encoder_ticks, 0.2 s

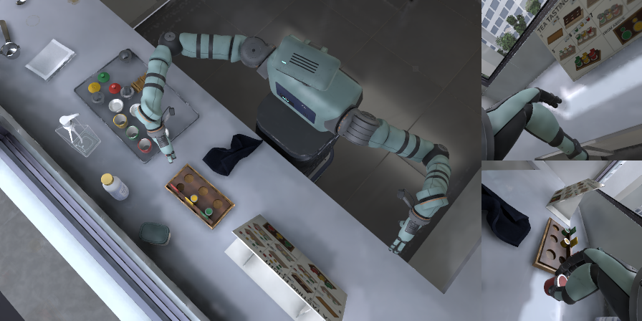R joints 81 75 -61 94 133 -70 -16, 561 -226 83, 0 0 -100, 38 92 0, 20, tips 13 24 104, 17 54 105, 3 58 105. L joints -35 57 80 124 117 -109 48, 253 563 145, 0 0 -100, -94 -34 0, 81, tips 13 10 103, 18 -89 104, 3 -89 105. Torso joints 170. Base. Camera 781 306 1479, -26 -22 -94, -68 73 2
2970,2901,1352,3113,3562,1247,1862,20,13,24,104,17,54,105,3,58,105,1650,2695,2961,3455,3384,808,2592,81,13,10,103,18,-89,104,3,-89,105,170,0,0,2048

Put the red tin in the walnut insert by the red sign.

3009,2781,1355,3008,3597,1167,1797,5,13,33,102,18,51,104,4,53,104,1650,2694,2961,3455,3384,808,2591,81,13,10,103,18,-89,104,3,-89,105,170,0,0,2048
